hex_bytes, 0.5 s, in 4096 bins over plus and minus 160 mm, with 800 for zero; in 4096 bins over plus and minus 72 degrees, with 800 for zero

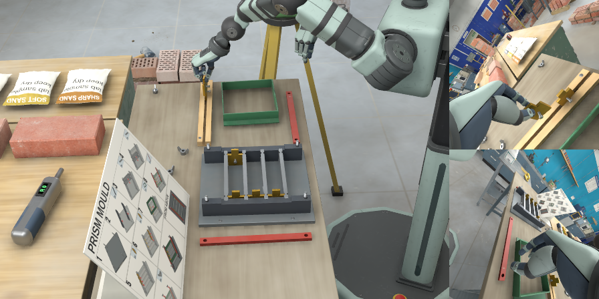R 210 916 1578, 0 100 0, -50 0 -87, 8, tips 13 24 105, 13 54 105, 5 36 62, -8 34 55. L -110 952 1538, -1 100 0, 100 1 -4, 0, tips 12 -32 104, 14 -45 106, 6 -38 53, -8 -35 48. Base. Camera 1065, -3 63 78, 100 5 0

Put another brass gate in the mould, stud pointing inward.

8028047FF800800800E5E8008008008008008008008008008008008004FB9806D88158089F3FFF8008008008008008008008008008007F47EF800800800
